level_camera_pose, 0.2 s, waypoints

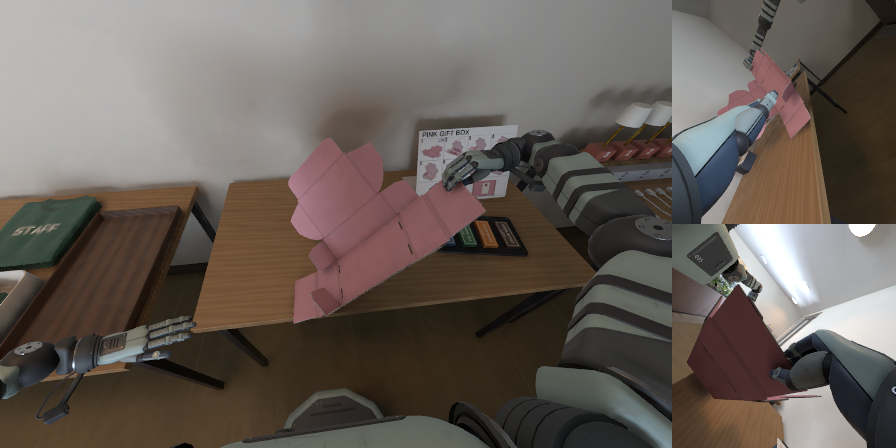R 264 359 417, -64 75 -16, -73 -66 -18, 0, tips 12 34 104, 17 44 104, 3 42 105, -11 40 100. L -377 589 132, 40 90 17, -84 43 -34, 25, tips 47 -87 62, 23 -120 82, 3 -129 85, -15 -121 82. Base. Camera 1539, 0 76 65, 100 0 0
R566590354436575484427434482000t500500500i500500500m500500500r500500500 L406647283540590517416543466025t500500500i500500500m500500500r500500500 B500500500

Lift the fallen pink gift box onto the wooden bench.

R566596354t499529484i499482490m501490494r501497499 L406653283540590517416543466025i500499499
